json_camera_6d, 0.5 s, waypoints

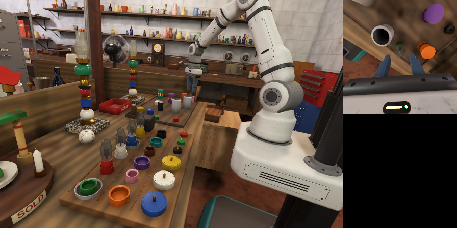R 120 -156 1084, -9 94 34, -49 -34 80, 43. Camera 340, 9 -93 -35
{"arm": {"position": [0.120, -0.156, 1.084], "rotation": [-0.867, 0.093, -0.490, -0.490, -0.340, 0.802], "gripper": 0.043}}

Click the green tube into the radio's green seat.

{"arm": {"position": [0.115, -0.100, 1.106], "rotation": [-0.867, 0.092, -0.490, -0.490, -0.339, 0.803], "gripper": 0.043}}
